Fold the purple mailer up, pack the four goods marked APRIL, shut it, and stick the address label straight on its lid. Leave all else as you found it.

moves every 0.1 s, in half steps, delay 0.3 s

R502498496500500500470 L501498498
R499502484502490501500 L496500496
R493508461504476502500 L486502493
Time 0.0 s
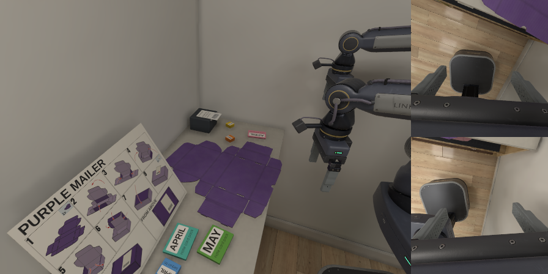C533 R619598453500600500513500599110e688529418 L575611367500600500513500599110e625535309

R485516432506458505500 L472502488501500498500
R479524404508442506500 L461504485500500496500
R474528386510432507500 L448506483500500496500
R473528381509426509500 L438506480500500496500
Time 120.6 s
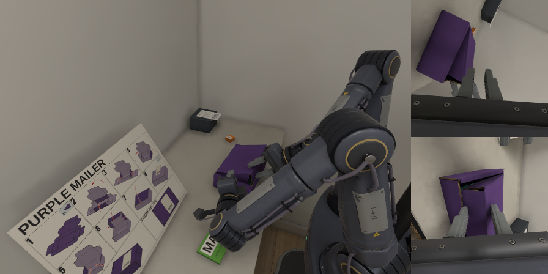C533 R539637401436569533438428531038e626551421 L518627385514517597471407521017e559556329

R503502499485500472500
R503502499485500472500
R504504500487500473500
R505506498486500470500
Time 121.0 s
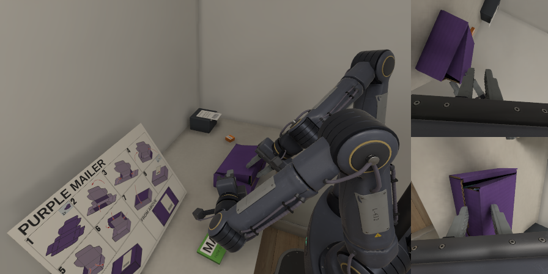C533 R539637401453585524424447539038e625552425 L518626384514517597471407521017e560556328

R506506496486500470500
R506506496486500470500
R508508497485500472500
R508512497487500473500
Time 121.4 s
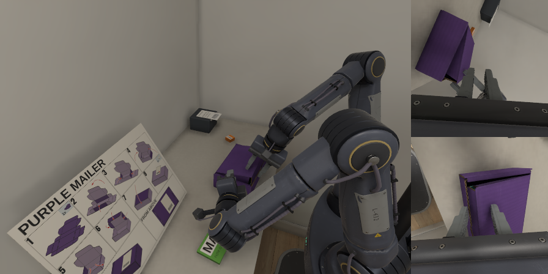C533 R539638400472595514416469543038e621554427 L518626384514517597471407521017e560556327

R510516498488500474500
R508520497492500480500
R507522499495502488500
R505520498
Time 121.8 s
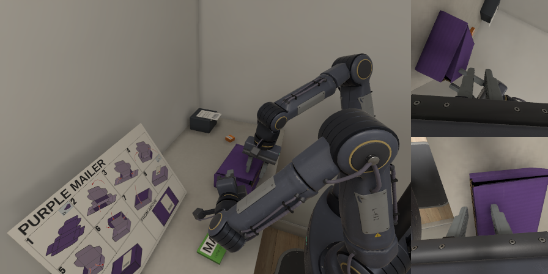C533 R540640400492600504411492545038e613557429 L518626384514517597471407521017e560556327

R504514500
hold
R502498501
R502480501
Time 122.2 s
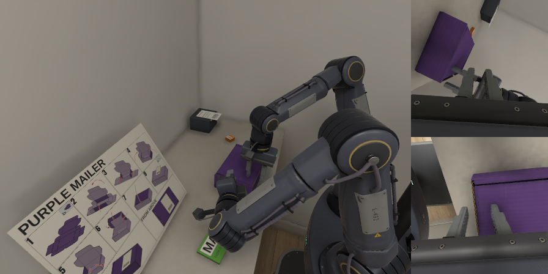C533 R541643399500600500411500546038e608559430 L518626384514517597471407521017e560556327

R499464506
R494458517
R486464536
R476466557
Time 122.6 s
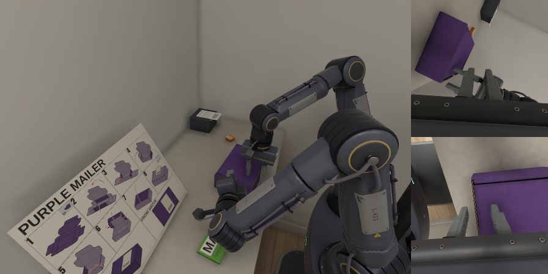C533 R541641400500600500411500546038e609559430 L518626384514517597470407521017e560556327

R468466571
R466466577
R466466577
R468468573
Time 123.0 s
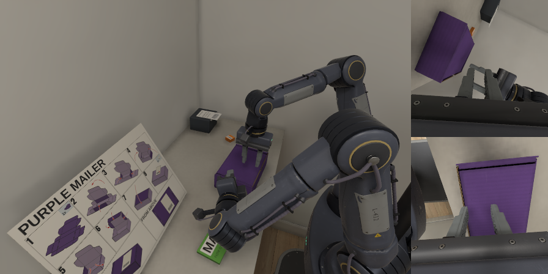C533 R537633409500600500411500546038e610559432 L518626384514517597471407521017e560556327

R472474560
R481482542
R489486526
hold
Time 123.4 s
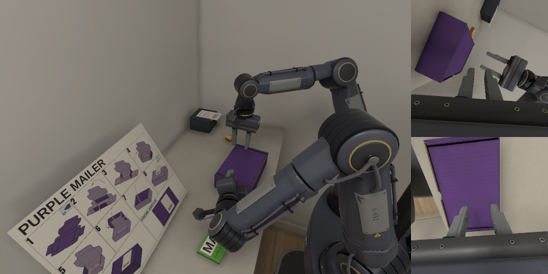C533 R529626426500600500411500546038e607561436 L518626384514517597471407521017e560556327

hold
hold
R521484513501500503500 L503496508501496485513
R544468529504500506500 L504494520502492465500
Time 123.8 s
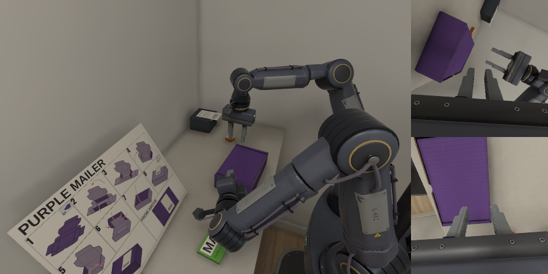C533 R527624430500600500411500546038e605563437 L518626384514517597471407521017e560556327

R570450544506500510500 L505490534503488445500e496504521
R583438553505500512500 L505486547506484431500e500502522
R592430562506500514500 L504482567507480423500e506500523
R594428563506498514500 L501480586507478420500e512500526
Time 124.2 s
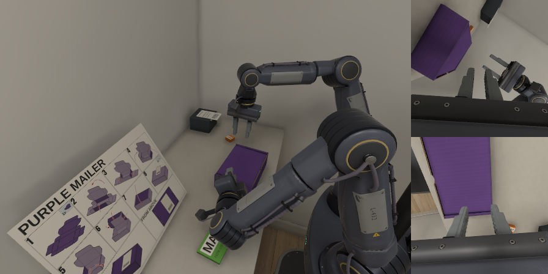C533 R533619434497600502411496546038e611560438 L518625387513514598454413518019e560556328

R589434558507498513500 L499478605506480418500e515500532
R576444549506500510500 L496478614506480418500e517500538
R556458535504500506500 L496480623506478418500
R535474520503500504500 L495482625507480425500
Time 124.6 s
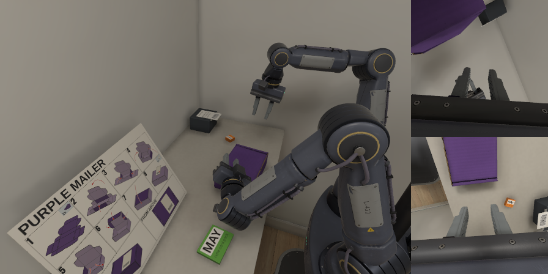C533 R552605447486599507412485545038e635555438 L518622403504504600412453506030e561556333

R518486509 L494488627506480427500
L494492627506480427500e511514557
L495498625505480428500e508520560
L494504627506482427500e502528562
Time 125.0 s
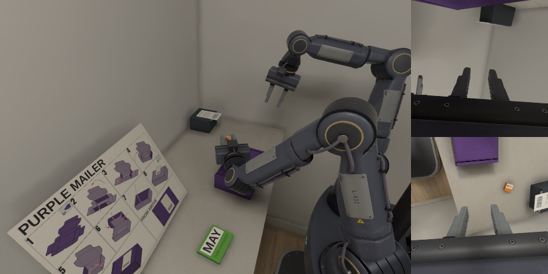C533 R563597454481598510413479544038e649554436 L517618431491502600401512491030e564557342

R501498498 L492512626507480425500
L492522622507480425500
L494536618506480422500
L492548608506480422500
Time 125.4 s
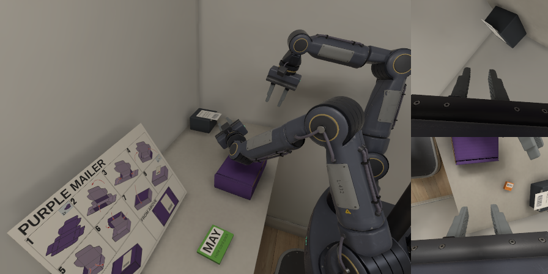C533 R563597455481598510413479544038e650554436 L516618459480506598424562480030e566561355

L493554589505480428500
L494554566504484439500
L495542545503488454500e482544536
L495526527503492472500e497528528
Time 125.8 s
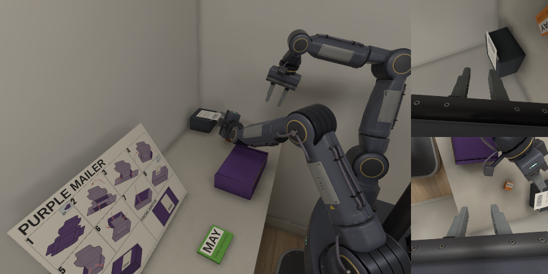C533 R563597455481598510413479544038e650554436 L515628484472517595475594476030e561572369

L500510513502496487500e501514516
L499502502500498496500e498506504
Le498502499
hold
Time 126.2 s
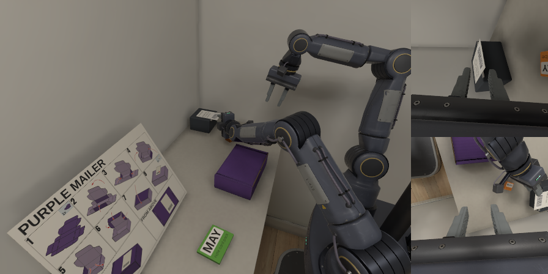C533 R563597455481598510413479544038e650554436 L514636494471524593506597477030e557581376

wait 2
L499498497
hold
L500498496
hold
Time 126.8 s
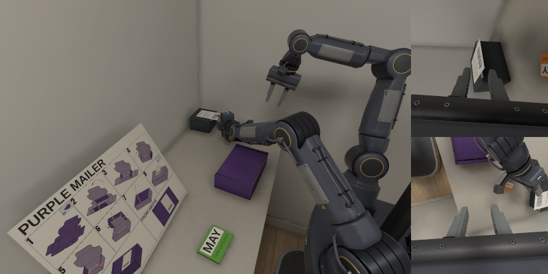C533 R563597455481598510413479544038e650554436 L514636494471525592507597477030e557582377

hold
hold
L495508515504502502500
L488516532505502503500
L487516534
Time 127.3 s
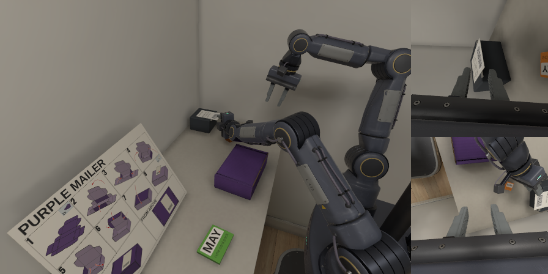C533 R563597455481598510413479544038e650554436 L514636494471525592507597477030e557582377

L489508530
L492504525503500499500
L494504521
L495500513
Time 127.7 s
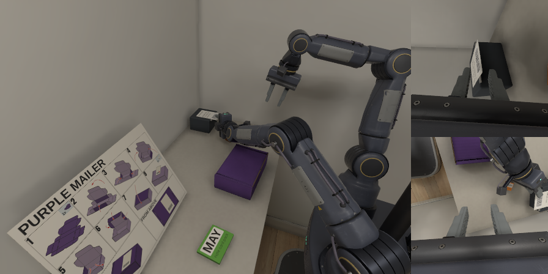C533 R563597455482598510413479544038e650554436 L512639499471522593506597479030e555589380

hold
hold
L502498496
hold
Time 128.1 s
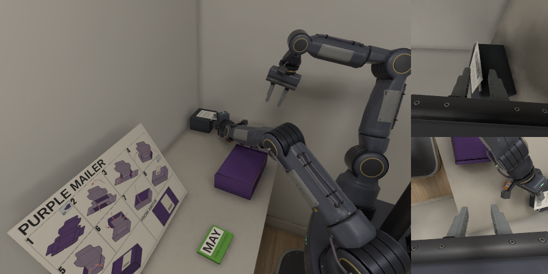C533 R563597455481598510413479544038e650554436 L510640505471522593507598479030e553594383

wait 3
L503498499
hold
L502498496
hold
R501500498500500500462 L501496498500500500470
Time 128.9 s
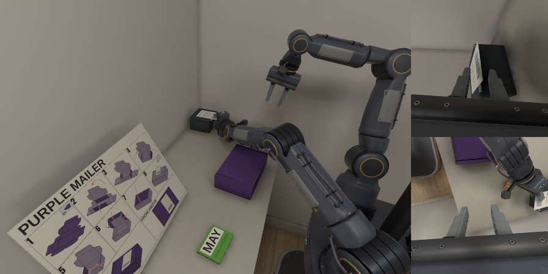C533 R563597455481598510413479544038e650554436 L511640505471521593507598480030e553594383

L501498498
hold
hold
hold
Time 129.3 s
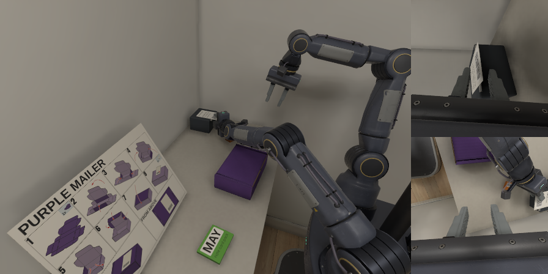C533 R563597455482598509413479545038e650554436 L511640505471522593507598479030e553594383

hold
hold
hold
L502498496498500499500
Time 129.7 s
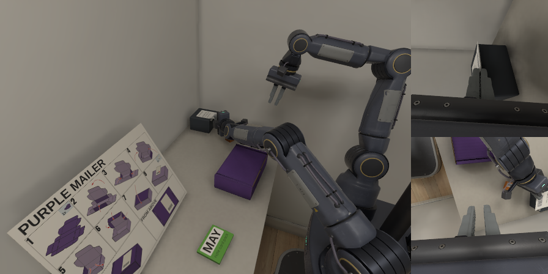C533 R563597455482598509413479545007e650554436 L510639505471521594506598480000e553594383

L499482497500500500500
L495466497504500502500
L491458500505500503500
L488460501
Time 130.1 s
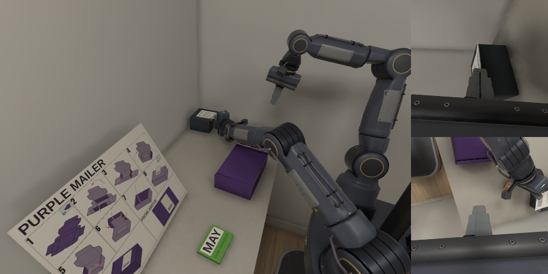C533 R563597455482598509413479545000e650554436 L510639505471521594506598480000e553594383

L485460504504500502500
R502498496 L482464504506500501500
L480468508
L479468507504500502500
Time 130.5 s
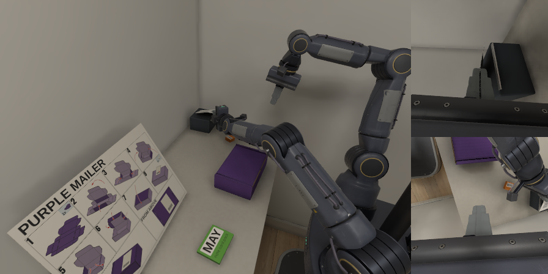C533 R563597455482598509413479545000e650554436 L508631505471518594505598483000e551593381

L479468507505500503500
L483468503
L488468496504500500500
L504474484
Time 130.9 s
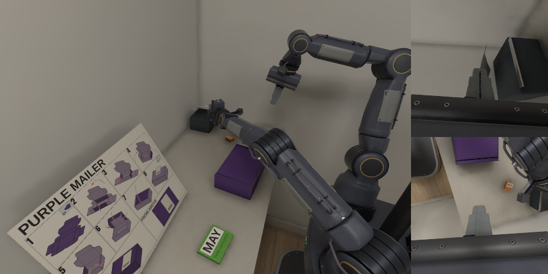C533 R563597455482598509413479545000e650554435 L503624508471514595504599486000e546597379

L523488467504502502500
L532494445
L537502422502500501500
L543504410
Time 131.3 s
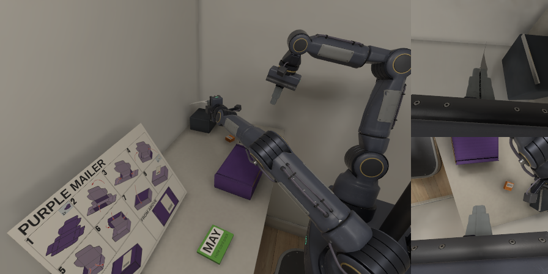C533 R563597455482598509413479545000e650554435 L502619506471512595503599489000e543598378

L546504404502502501500
L546504404
R499498497 L545504402
L546504404502504501500
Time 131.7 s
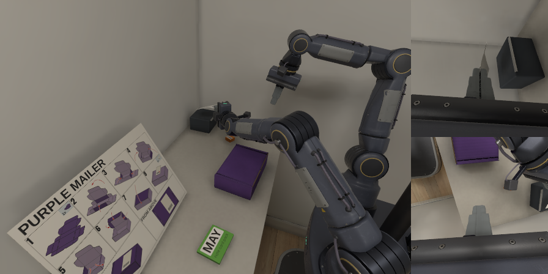C533 R563597455482598509413479545000e650554435 L511619490472510595502599490000e553579371

L546506404
L543506405502504501500
L544506404
L541508404502504501500
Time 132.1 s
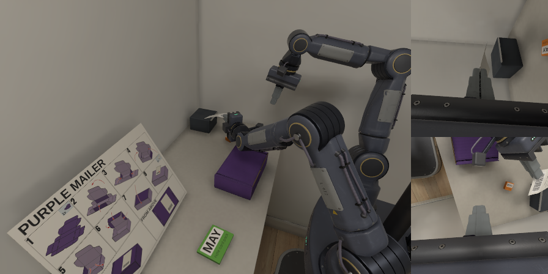C533 R563597455482598509413479545000e650554436 L520620468473509596502600492000e558566357

L541508404e514476442
R496502494 L541510406502504501500e515480445
R479516483499500497500 L541512404e510484445
R454532470496500494500 L541514404503504499500e506486445
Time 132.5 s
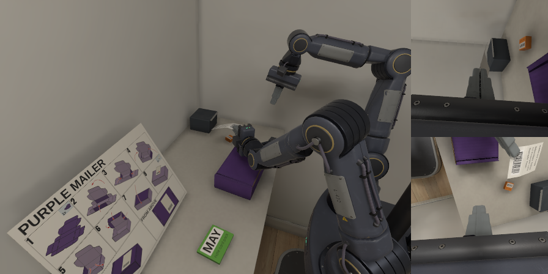C533 R563597455482598509413479545000e650554436 L528622447475507596501600493000e560559344

R427550454496500489500 L540516408503504499500e505490451
R413562442495500488500 L536518420502504501500
R408568438493500487500 L529512443
R408568438493502487500 L521508463
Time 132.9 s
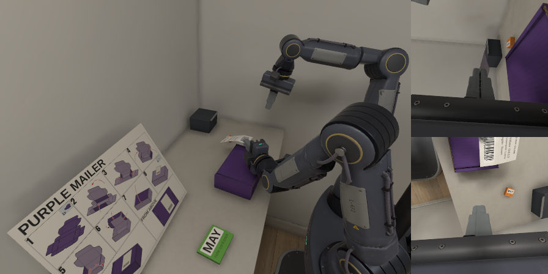C533 R556602450485599508412483545000e644554437 L536625426476506597502600494000e563555331

R416562444495500488500 L511504483
R429552451496500491500
R450536466496500494500 L504498500500502500500
R471520481497500496500
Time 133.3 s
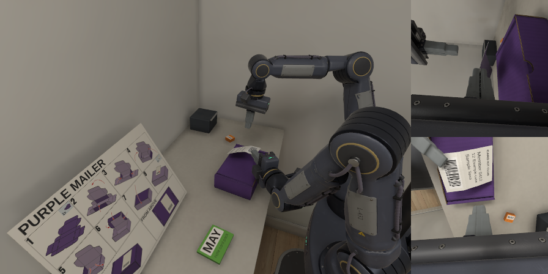C533 R536617437495600503411494546000e620558439 L541627415477505597501600495000e563554325

R488508489
hold
hold
hold
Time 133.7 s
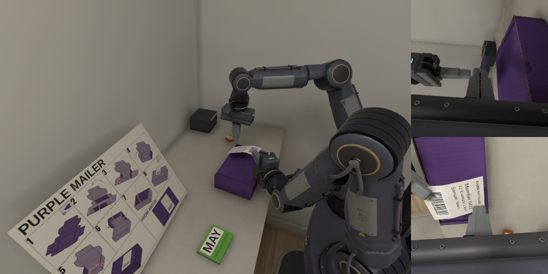C533 R526624431500600501411500546000e604563437 L541627415478505597501600495000e563554324

R502498501
L500500500
R503498504
L500500500
hold
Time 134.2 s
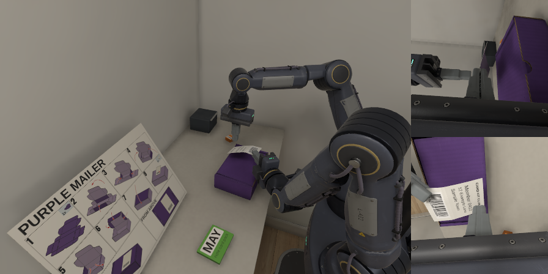C533 R525624431500600501411500546000e604563437 L541627415478505597501600495000e563554324

hold
L503516499
L505534498
L504540500
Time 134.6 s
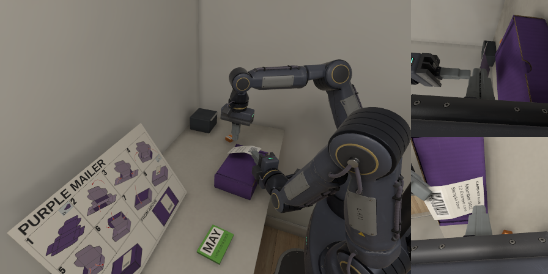C533 R526624431500600501411500546000e604563437 L541628415478505597501600495000e563554324

R501502498 L504534500
R503518495 L504528497
R506536492 L504520497
R507550490 L504510497
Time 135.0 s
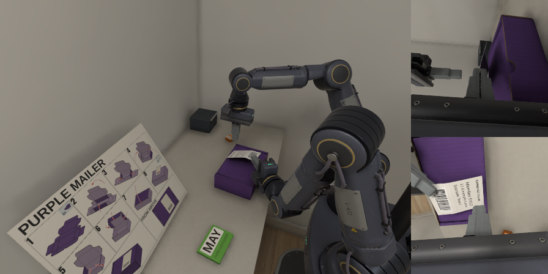C533 R526624431500600501411500546000e604563437 L542634415478505597501600495000e559557331

R505552489
R505546491
R504538496
R504530497
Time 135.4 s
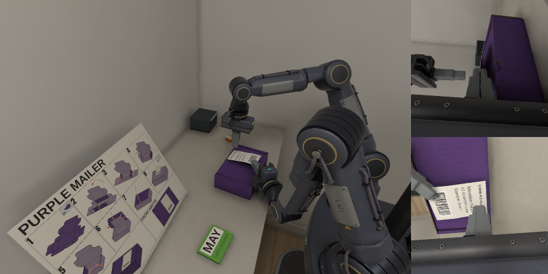C533 R526633430500600501411500546000e604564438 L542638415478505597501600495000e555560337

R503524499
R501518498
R503514499
R501508498
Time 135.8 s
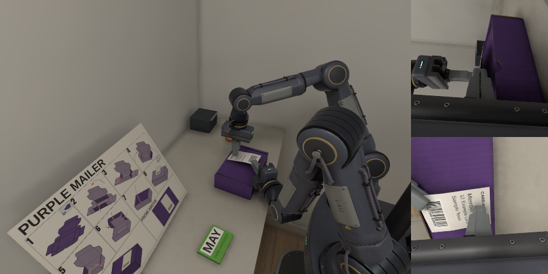C533 R527641429500600501411500546000e603565438 L542638415478505597501600495000e555560337

hold
hold
L502498501500500500512
hold
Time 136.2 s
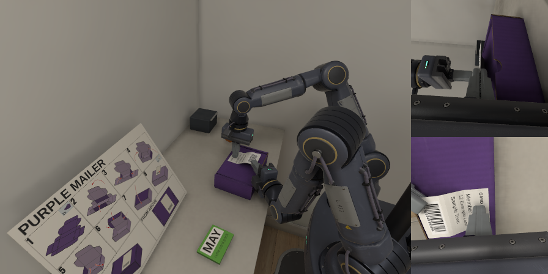C533 R527643429500600501411499546000e602565439 L542638415478505597501600495000e555560337

L502496501
L503496499
L503496499
hold
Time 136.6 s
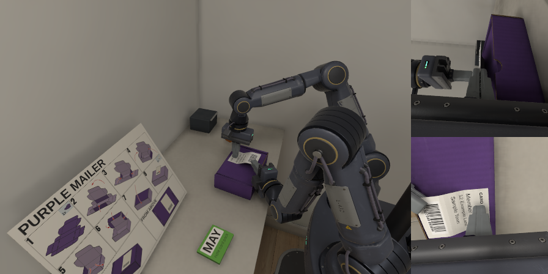C533 R527643429500600501411499546000e602565439 L542638415478506597502600495000e555560337

hold
L500498500
hold
L500498496
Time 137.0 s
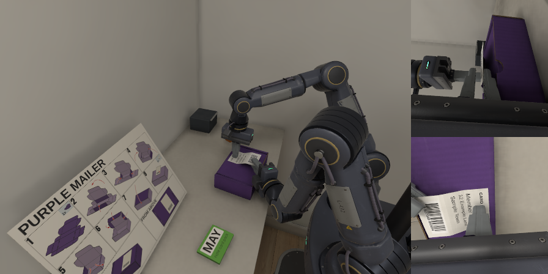C533 R527643429500600501411499546000e602565439 L542638415478505597501600495012e555559336

L495498479
L489498461
L485496450
R502504501 L485490450
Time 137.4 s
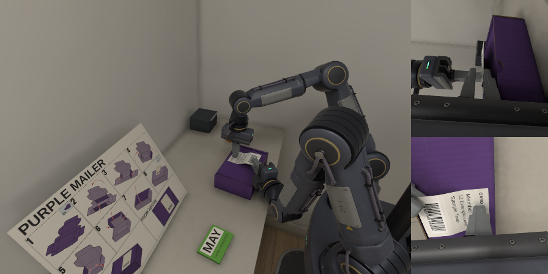C533 R527643429500600500411499546000e602565439 L542638414478505597501600495012e556559336

R504492500 L482470446
R507480499 L482452442
R522478488 L489454452
R536486482 L491464464
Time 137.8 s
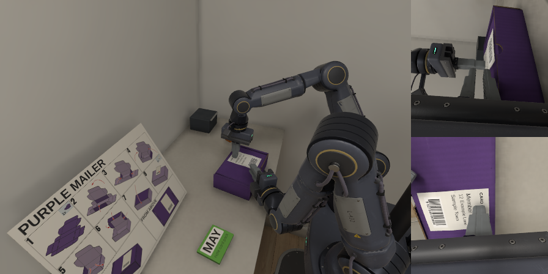C533 R527642429500600500411500546000e602565439 L538636404478505597502600495012e555558328

R539496481 L495482484
R532502485 L497494496
R518512491 L500498500
R509518496498500499500
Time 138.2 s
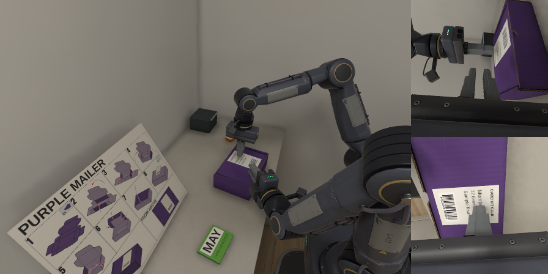C533 R532639426500600501411499546000e606563438 L535627394478505597501600495012e566554309

R503520499
R502516501
hold
R503506499
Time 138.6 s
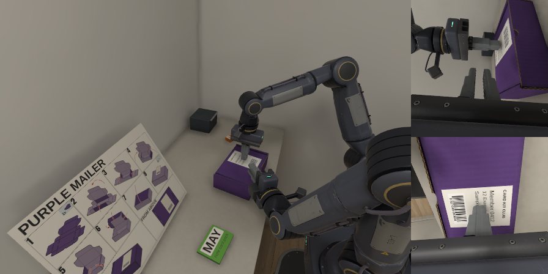C533 R535642424500600500411500546000e609561438 L535627394478505597501600495012e567554308

R504494500
R508480497
R521478490
R534486481
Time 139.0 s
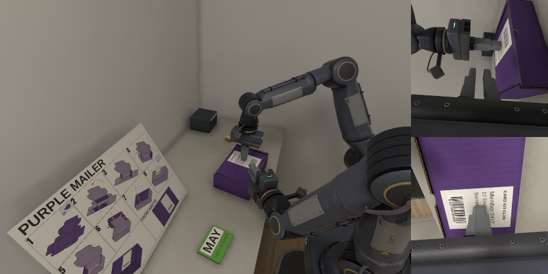C533 R535643424500600500411500546000e609561438 L535627394478505597501600495012e567554308

R539496481
R533502483
R522512488
R509520496
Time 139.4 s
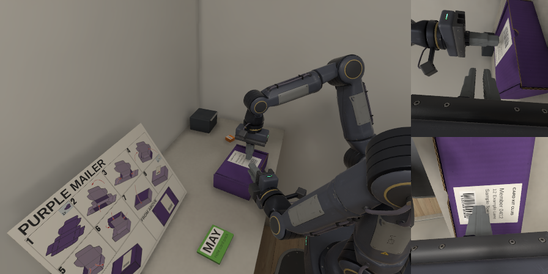C533 R540640422500600500411500546000e613559438 L535627394478505597501600495012e567554308

R503520499
R502514501
R500508500
hold
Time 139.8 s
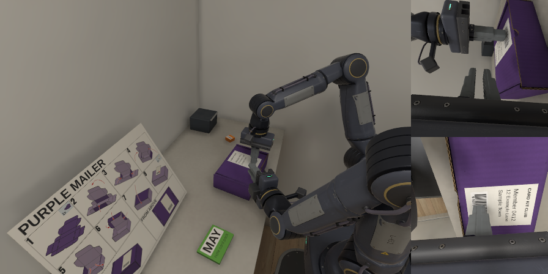C533 R544643420500600500411500546000e616558438 L535627394478505597501600495012e567554308

hold
R502482501500500500540 L495484488499500502540
R504454502500500500540 L488470474499500502540
R512436508500500500540 L486458461502500501540
R524434523500500500540 L484454461500500500540
